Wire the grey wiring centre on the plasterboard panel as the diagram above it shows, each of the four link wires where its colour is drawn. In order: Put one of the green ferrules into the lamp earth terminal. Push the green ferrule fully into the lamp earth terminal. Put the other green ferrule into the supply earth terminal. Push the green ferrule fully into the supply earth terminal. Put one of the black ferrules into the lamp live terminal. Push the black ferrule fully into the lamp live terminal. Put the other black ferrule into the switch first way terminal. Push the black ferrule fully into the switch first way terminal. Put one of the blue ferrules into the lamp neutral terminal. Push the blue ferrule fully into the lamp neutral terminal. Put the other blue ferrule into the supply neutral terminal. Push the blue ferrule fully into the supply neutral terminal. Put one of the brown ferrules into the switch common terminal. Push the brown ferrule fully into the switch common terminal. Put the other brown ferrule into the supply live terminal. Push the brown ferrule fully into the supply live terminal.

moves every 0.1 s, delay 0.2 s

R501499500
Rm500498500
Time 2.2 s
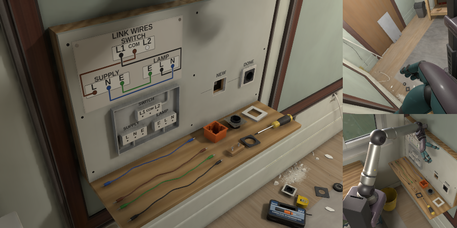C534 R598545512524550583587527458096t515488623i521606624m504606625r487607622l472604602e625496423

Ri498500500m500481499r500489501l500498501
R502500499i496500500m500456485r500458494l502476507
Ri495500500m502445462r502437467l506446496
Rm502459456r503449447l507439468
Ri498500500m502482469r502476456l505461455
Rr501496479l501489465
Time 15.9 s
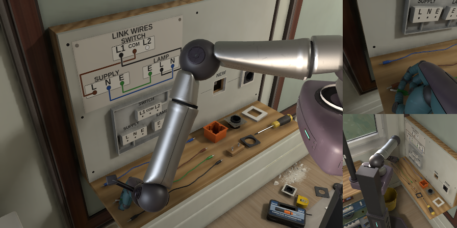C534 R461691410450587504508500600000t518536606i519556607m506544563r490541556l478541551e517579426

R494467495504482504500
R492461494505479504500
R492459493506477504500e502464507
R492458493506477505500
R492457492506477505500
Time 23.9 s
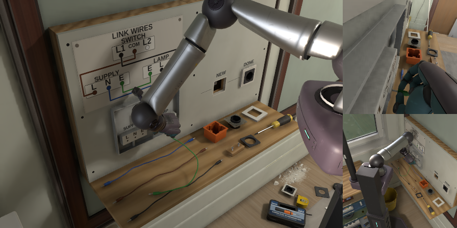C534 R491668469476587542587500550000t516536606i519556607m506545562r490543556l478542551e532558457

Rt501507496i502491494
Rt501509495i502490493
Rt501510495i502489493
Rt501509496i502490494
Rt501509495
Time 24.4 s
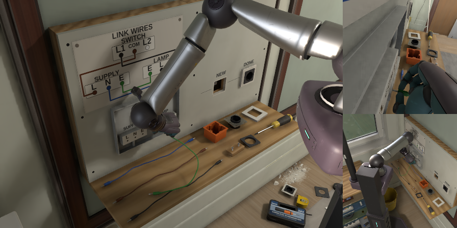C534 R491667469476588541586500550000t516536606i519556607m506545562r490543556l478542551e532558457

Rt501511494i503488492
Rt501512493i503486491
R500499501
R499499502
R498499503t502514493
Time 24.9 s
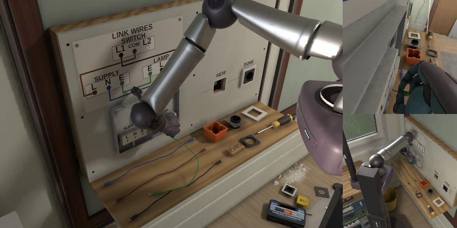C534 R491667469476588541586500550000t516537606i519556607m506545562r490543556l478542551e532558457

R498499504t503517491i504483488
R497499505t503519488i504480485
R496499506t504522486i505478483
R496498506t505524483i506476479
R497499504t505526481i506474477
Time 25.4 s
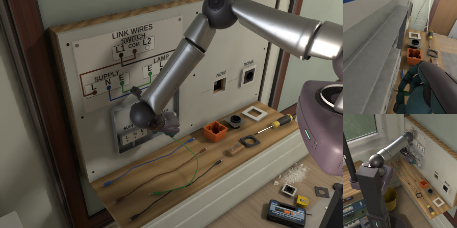C534 R490667470476588541586500550000t515537606i519556608m506545562r490543556l478542551e532558457

Rt506525481
R498498503
hold
hold
R500498501t504516490i504482487
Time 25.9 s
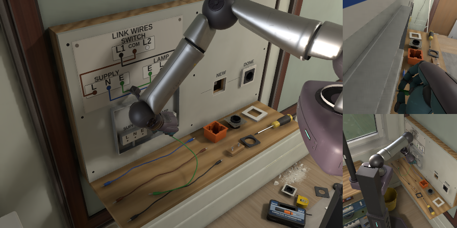C534 R490667471476588541587500550000t515539606i519557608m506545562r490543556l478542551e532558457

R503498498500499501500t501503498i501496498
R507499493498494499500t500498500i500502500
R512500488496489498500t500496500i500504500
R515502484496489498500t499496500i499504500
R515503485
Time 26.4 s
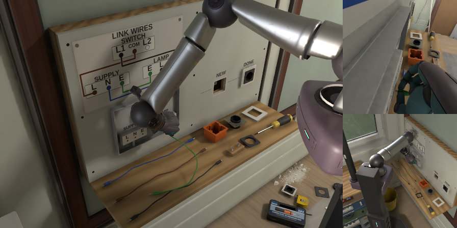C534 R490667470475588540585500553000t515537606i519558608m506545562r490543556l478542551e532557457

R511502490499497499500t500499500m500500501r500499501l500500501
Rt502499500m500499505r500498504l501498503
Rm500499506r500499503l501497504
Rt502499500m500500506r500499506l500499504
Rm500500504l500499502
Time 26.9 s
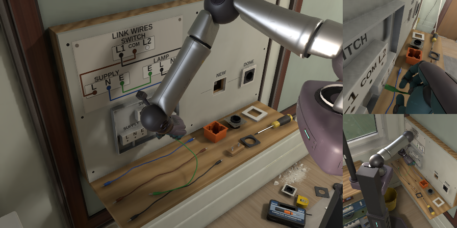C534 R494668465474590535580500560004t516534606i518561608m506544566r490541559l478540554e533555458

Rr500500502l500500502
Rt501504501i501494500m500499505r500499504l501499504
R500499500
R500499501i501494499
Rt500502500i500494499
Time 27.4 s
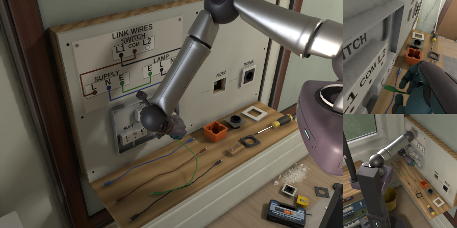C534 R495668465474590535580500560001t517535606i518559609m506544572r490540564l478539558e533555458

R500500501i500495499
Rt500502500i501495500
R499499502t500504500i500499500
R498499504t501503498i501496498
R497499506t501511493i502490493m500500498r500501498l500501498
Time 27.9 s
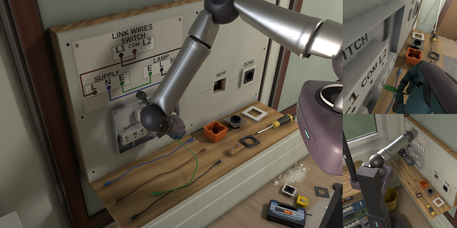C534 R494668465474590535580500560000t517537607i519552609m506543574r490540566l479539560e533555458

R496499507t503517489i504483488m500500497r500500497l501500497
R495498508t503519487i504482486m500500497l501500497
R494498510i504482488m500500497r500500497l501501497
R493498511m500500497r500500497l501501497
R493498513m500500497
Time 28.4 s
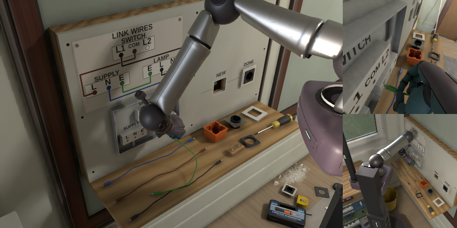C534 R494668466474590535580500560000t517539606i519552607m506544571r490540563l479539556e533555458

R492498514t505517490m500500497r500500497l500500498
R491498515m500500497l500500498
R491498513m500500497r500501497l500500498
hold
R493498510m500501497l500501499
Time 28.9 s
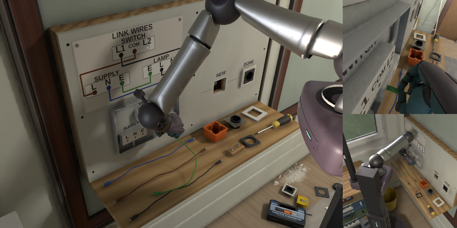C534 R493668467474590535580500560000t513541604i519551607m506544566r490540559l479540553e533555458

R495498507r500501499
R498498504e502502503
R500499501e502502503
R502499499i504483487r499501499l500501499e501500501
R502499497e500500500
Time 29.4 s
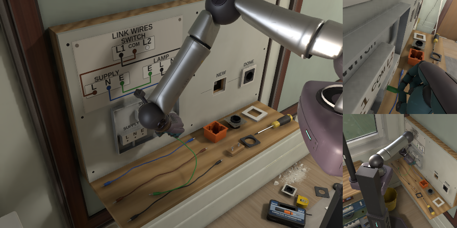C534 R493668467474590535580500560000t513541604i519551608m506545563r490542557l479541552e533555458

R502499497e500500500
Rt506517490r500501499
hold
Ri504483487
hold
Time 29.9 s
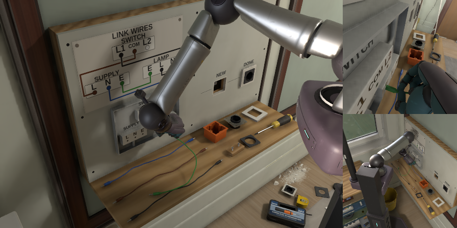C534 R493668467474590535580500560000t515542605i519550607m506545563r490543556l478542551e534556459

Rt505517489
Ri504483487
hold
Rt504512491i503487490m500500502r500500502l500499501
R501500499t503502497i501499496m500497504r500497503l501498503
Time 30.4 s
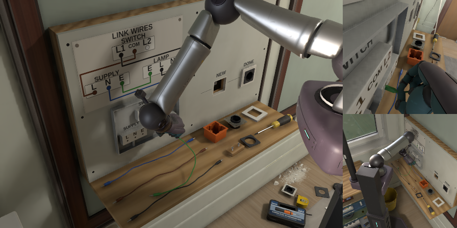C534 R493668467474590535580500560000t515543605i519550607m506545563r490543556l478542551e534556459

Rt502492501i499509500m500499506r500498506l501498507
Rt502490502i498511501m500500509r500498508l501498507
Rt502490502i498511501
Ri499505501m500500505r500500504
Rt501499500i500501500l500500501
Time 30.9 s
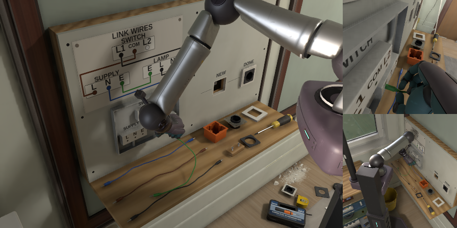C534 R493668466474590535580500560003t517534607i518560608m507543572r490540564l479539558e534556459

Rt500501500
Ri500499500
Ri500499500
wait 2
R505490495t500497500i500502500
R509482489500499500500
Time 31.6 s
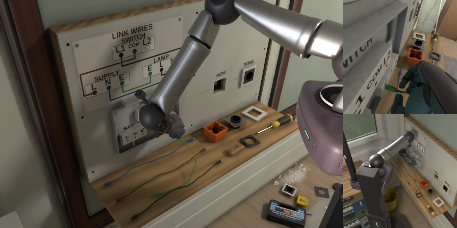C534 R493668467474590535580500560004t518533606i518561608m507543574r490540566l479539559e534556459

R516478478500497501500t500498500
R520481469500494500500
R517491467500488501500
R511500470500483501500
R505509475500478501500
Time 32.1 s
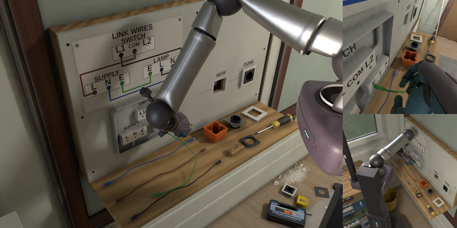C534 R498662459472590534577500563008t517530606i518563608m507543574r490540566l479539559e535550458

R502512478500476501500
R500513479501475501500
R500513480501476502500
R499514479500476502500
R499514480500476501500
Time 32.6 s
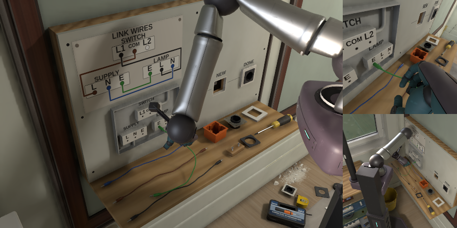C534 R499665449461589524553501585008t517531606i518563608m507543574r490540566l479539559e532548454

R499514480500475501500e493509492
R499513481500475501500e494511493
R499513481500475502500e495510496
R499513480500475502500
R499514480500476502500
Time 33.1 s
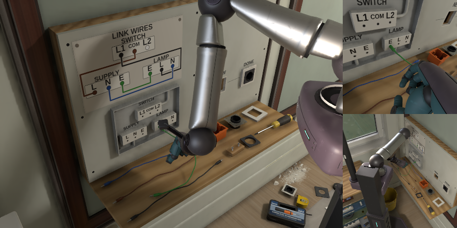C534 R498672439453588507517501599008t517531606i518563608m507543574r490540566l479539559e528552449

R499514480500476501500
R498513480500476501500
R498513481500476501500
R498512482500477502500
R499511484500479502500
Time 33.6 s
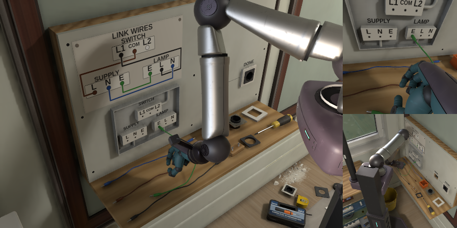C534 R497677431452587492485501599008t517531606i518563608m507543574r490540566l479539559e526555447

R500508489500485501500
hold
hold
hold
hold
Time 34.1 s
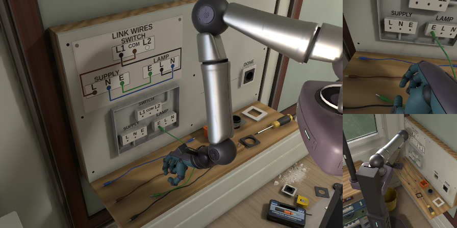C534 R496681425454587481463501593008t517531606i518563608m507543574r490540566l479539559e525558445

hold
hold
R500499501
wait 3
R494509498500502501500
R486519496500505501500
R479530493500507500500
R477534492500507500500
